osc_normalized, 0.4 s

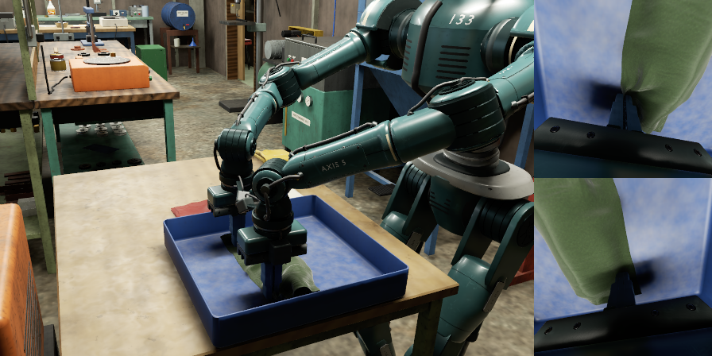R 535 -63 23, -1 -2 -100, 100 -5 -1, 0. L 551 119 17, 0 0 -100, -100 9 0, 2. Base. Camera 891 757 518, -43 -83 -37, -89 45 2

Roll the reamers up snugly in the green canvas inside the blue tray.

[-0.003, 0.003, -0.021, 0.000, 0.000, 0.000, 0.97, -0.009, -0.002, 0.000, 0.000, 0.000, 0.000, 0.93, 0.000, 0.000, 0.000]
